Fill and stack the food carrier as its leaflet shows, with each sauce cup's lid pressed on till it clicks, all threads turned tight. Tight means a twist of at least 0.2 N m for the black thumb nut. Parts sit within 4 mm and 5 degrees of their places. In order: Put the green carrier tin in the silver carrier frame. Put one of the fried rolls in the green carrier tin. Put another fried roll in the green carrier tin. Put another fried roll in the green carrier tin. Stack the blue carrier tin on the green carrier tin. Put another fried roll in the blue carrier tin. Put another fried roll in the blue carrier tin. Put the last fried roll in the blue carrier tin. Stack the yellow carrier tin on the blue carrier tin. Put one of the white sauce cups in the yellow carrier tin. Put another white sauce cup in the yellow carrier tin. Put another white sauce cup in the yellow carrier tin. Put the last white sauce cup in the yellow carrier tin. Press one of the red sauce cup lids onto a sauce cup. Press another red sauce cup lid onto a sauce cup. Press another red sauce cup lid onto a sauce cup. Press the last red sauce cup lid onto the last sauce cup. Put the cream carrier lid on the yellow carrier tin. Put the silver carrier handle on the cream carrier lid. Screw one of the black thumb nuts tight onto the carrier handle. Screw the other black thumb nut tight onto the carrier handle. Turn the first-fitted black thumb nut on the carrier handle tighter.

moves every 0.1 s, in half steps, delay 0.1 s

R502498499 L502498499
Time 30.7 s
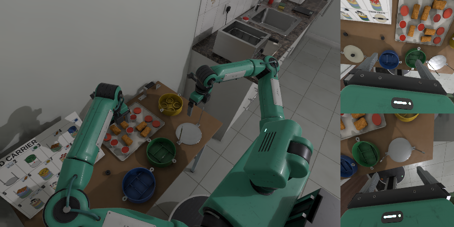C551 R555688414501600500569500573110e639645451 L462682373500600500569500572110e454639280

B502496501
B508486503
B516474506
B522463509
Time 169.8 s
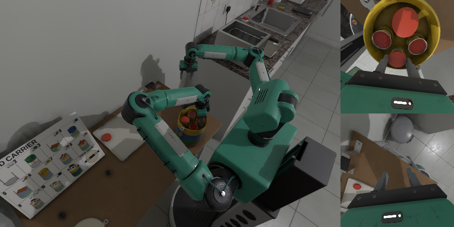C551 R549715502500600500600500505054e642662499 L568720421519598501496500600051e488636366

L503502498
L500504497
L500506497
L500508497
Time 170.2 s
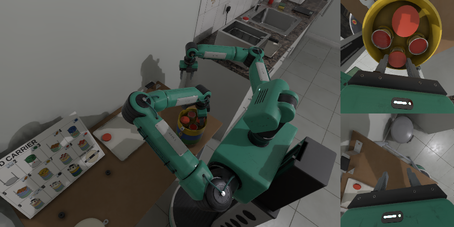C551 R549715502500600500600500505054e642662499 L568721421519598501496500600051e488637366

L500512497e500502503
L499514496
L499516496
L499518496
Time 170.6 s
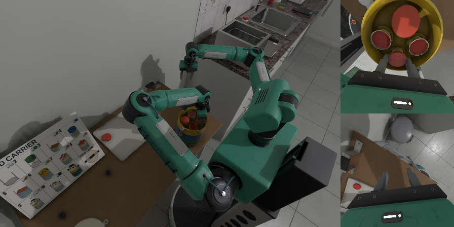C551 R549715502500600500600500505054e642662499 L568722421519598501496499600051e489636366

hold
L500516497
L500508497
L500502497
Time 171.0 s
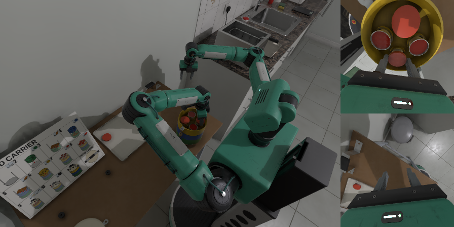C551 R549715502500600500600500505054e642662499 L568722421519598501496500600051e488637366

hold
hold
hold
hold
L500498497
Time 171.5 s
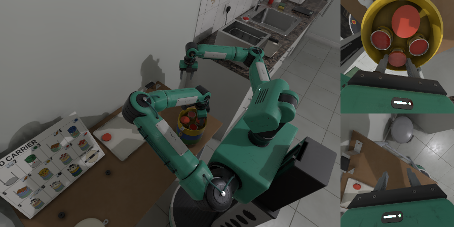C551 R549715502500600500600500505054e642662499 L568722421519598501496500600051e489637366

hold
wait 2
R520498520 L500498497500500500514
R542498548 L500494497
R562498571 L499470498
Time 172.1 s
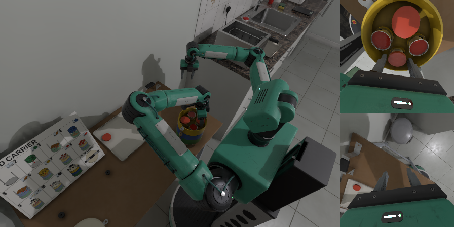C551 R553715507500600500600500505054e646663499 L568722421519598501496500600065e489636366

R573498583 L491444502501496502500
R574496584 L463436514500482503500
R572496581 L429446526500466503500
R558498566e530500493 L407476536498456504500e481484465
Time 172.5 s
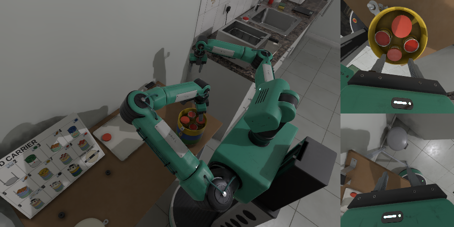C551 R570715526500600500600500505054e658665497 L560710424517598503482500598065e486631360

R542498548 L393504541498452507500e483496475
R522496526 L390516544498450507500e487502483
R506498505 L394520543499450506500
L392518542499448506500
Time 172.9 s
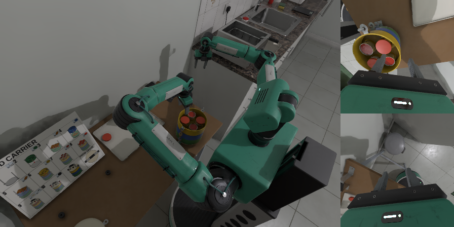C551 R575715533500600500600500505054e661665496 L536712434511599506447501585065e483630355

L393518541498448507500
L393518541496450505500
L394518543496450505500e502516516
L392520542496448505500e507516522
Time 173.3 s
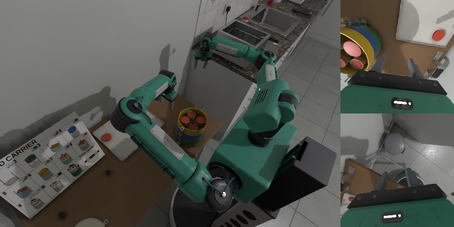C551 R575715533500600500600500505054e661665496 L515716443506600506421501562065e481633355

L393520541495450504500
L396522539495452504500
L396526539495450504500
L407542536495454504500
